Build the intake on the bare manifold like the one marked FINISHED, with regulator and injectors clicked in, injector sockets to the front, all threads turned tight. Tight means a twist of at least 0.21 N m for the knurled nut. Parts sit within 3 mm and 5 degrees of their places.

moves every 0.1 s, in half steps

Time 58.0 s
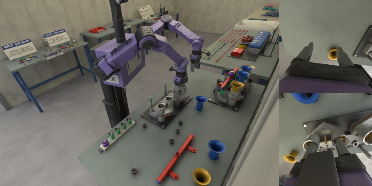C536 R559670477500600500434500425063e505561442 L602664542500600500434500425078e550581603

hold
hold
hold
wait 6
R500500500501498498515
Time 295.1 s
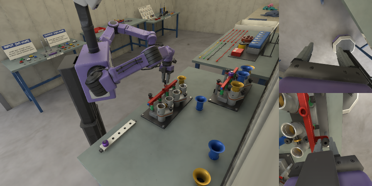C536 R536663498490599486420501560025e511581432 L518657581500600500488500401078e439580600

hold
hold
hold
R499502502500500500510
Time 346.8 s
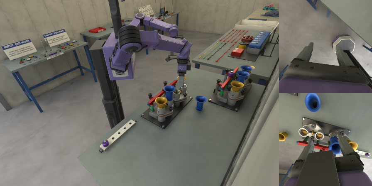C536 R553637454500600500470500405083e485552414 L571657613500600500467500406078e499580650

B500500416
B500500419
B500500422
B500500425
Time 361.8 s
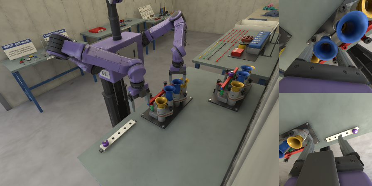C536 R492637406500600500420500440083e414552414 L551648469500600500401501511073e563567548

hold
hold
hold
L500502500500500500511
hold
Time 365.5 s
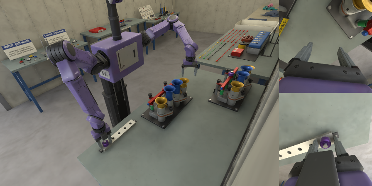C536 R436692391500600500422500438053e416557409 L584664519501600500401501511084e563581595

hold
R500500500499500502460
R500500500499500502460
R500500500500500500464
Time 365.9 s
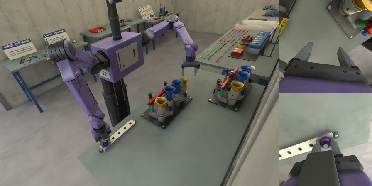C536 R436692391500600499422499437034e417557409 L584664519501600500401501511084e563581595

hold
hold
hold
R500490500
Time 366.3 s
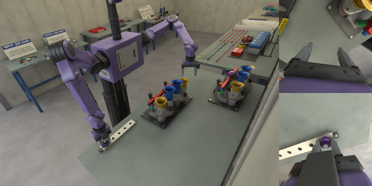C536 R436692391500600499422500437034e416557409 L584664519501600500401501511084e563581595

R500482500
R500470500
R505460498
R526446494e476472528
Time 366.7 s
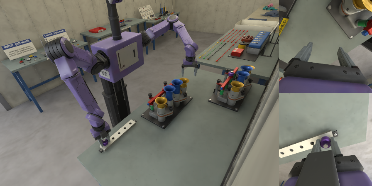C536 R436689391501600499422500437034e414554412 L584664519501600500401501511084e563581595

R555432487e482472529
R588422480e498476524
R616418474e518480517
R633420477e536486508
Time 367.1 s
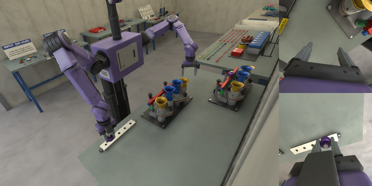C536 R449675388500600499422499438034e413550416 L584664519501600500401501511084e563581595

R641422479500500500500e549492502
R642426486e558494502
R643426491e564496503
R645428501e571496507
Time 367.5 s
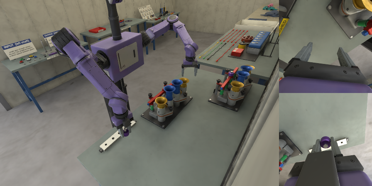C536 R470663384499600499422499438034e423548417 L584664519501600500401501511084e563581595

R644428512e576496511
R643428525e577496517
R639430537
R633430556
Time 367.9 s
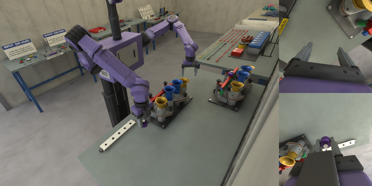C536 R495651387499600499422499438034e436547419 L584664519501600500401501511084e563581595

R625434572
R614438592
R601442607e557486554
R584450625e546482557
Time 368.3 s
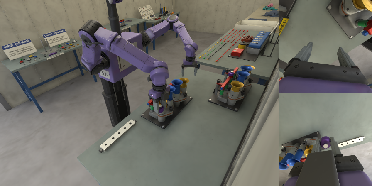C536 R517639399500600499422499438034e449545428 L584664519501600500401501511084e563581595

R569458637
R551470646
R538480653
R523494658
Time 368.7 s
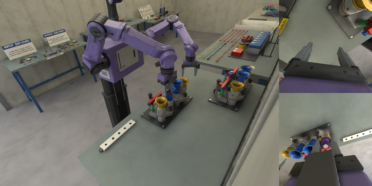C536 R530632427500600499422499438034e455541440 L584664519501600500401501511084e563581595

R513504660
R503522658e517488569
R495538652
R491564638e531508544
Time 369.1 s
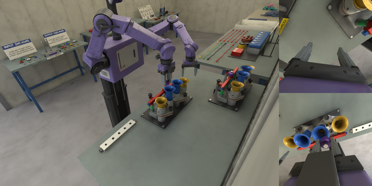C536 R532635455500600499422499438034e459538453 L584664519501600500401501511084e563581595

R488584619e540522522
R490600586e549534502
R492598553e549536502
R497570523
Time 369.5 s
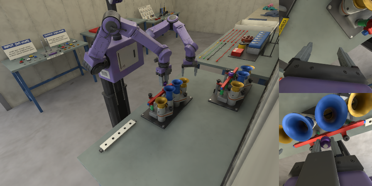C536 R530651472500600499422499438034e467543456 L584664519501600500401501511084e563581595

hold
hold
hold
hold
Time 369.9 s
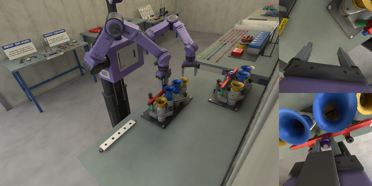C536 R530655473500600499422500438034e469545457 L584664519501600500401501511084e563581595

hold
R501502498
R500504500
R500508500
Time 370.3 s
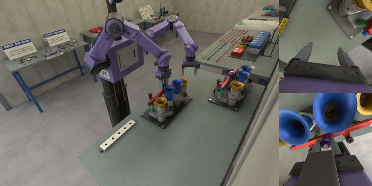C536 R530655473500600499422499438034e469545457 L584664519501600500401501511084e563581595

R500510500
R500512500
R500514500
R500514500
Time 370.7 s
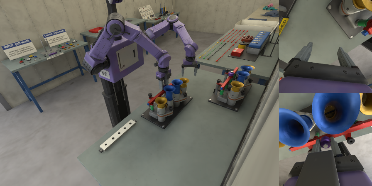C536 R530657473500600499422499438034e470546457 L584664519501600500401501511084e563581595

R499518497
R501516498e509510491
R501518498e508510489
R501522498e511512488
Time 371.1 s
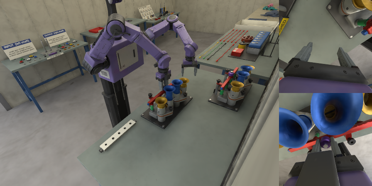C536 R530658473500600499422500438034e471546456 L584664519501600500401501511084e563581595

R501526498
R504502497
R502502496
R502500496
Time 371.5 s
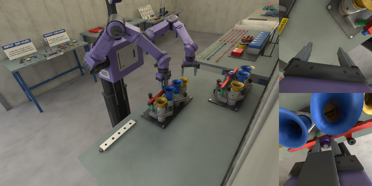C536 R530659473500600499422500438034e471547455 L584664519501600500401501511084e563581595

hold
hold
hold
R501496498
R501494498
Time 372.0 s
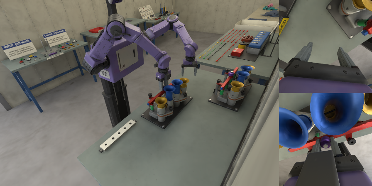C536 R530659473500600499422500438034e471547455 L584664519501600500401501511084e563581595

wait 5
R500500500500500500500
hold
hold
hold
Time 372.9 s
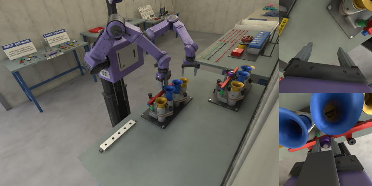C536 R530659473500600499422500438034e471546455 L584664519501600500401501511084e563581595

R500500500500500500512 L512484507
R500496500 L526466514
R499480497 L544444524
R499462497 L555432530
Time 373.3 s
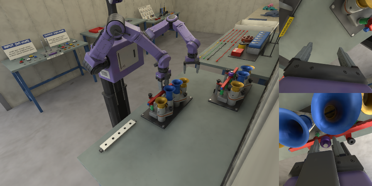C536 R530658473500600499422500438046e470546455 L588660521501600500401501511084e562581597

R499444497 L550434529
R496436495 L541444525
R486432476 L525466513
R469432452
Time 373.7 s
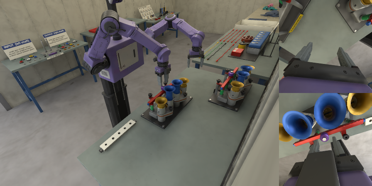C536 R529646471501600499422500438046e464542454 L596649526500600499401501511084e560580600

R447440417e423468445
R428452390e409472433
R415468372e401480426
R410482365501500503500e401490430
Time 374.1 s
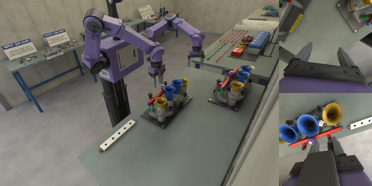C536 R516638452501600500422500438046e449536444 L596649525501600500401501511084e560579600

R410492365e404500434
R411500363e406506438
R411508363e408514443
R411514363e411520445
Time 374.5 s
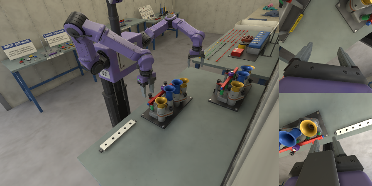C536 R501638429500600500422501438046e432537432 L596649525501600500401501511084e560579600

R410520365
R414526369
R426532389
R446534416e463526468
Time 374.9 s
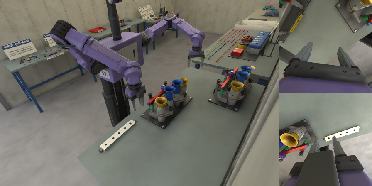C536 R488641409500600501422501438046e418542424 L596649525501600500401501511084e560580600

R468524451e479518480
Re492508489
R497504494
hold
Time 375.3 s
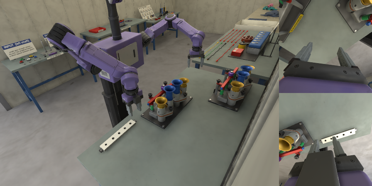C536 R484644403500600500422500438046e416544421 L596649525501600500401501511084e560579600

hold
hold
hold
hold
hold
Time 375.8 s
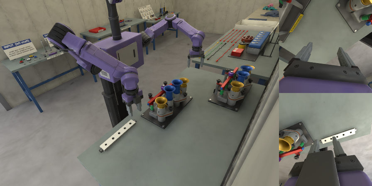C536 R484645403500600500422500438046e416544421 L596649525501600500401501511084e560579600

hold
hold
hold
hold
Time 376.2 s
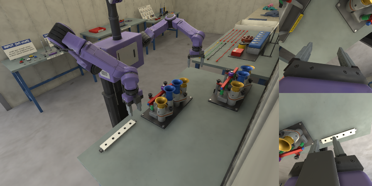C536 R484644403500600500422499438046e416544421 L596649525501600500401501511084e560579600

hold
hold
hold
hold
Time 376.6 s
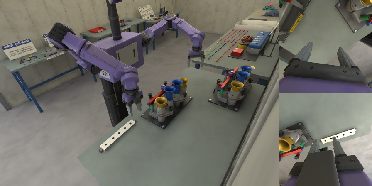C536 R484644403500600500422499438046e416544421 L596649525501600500401501511084e560579600

done
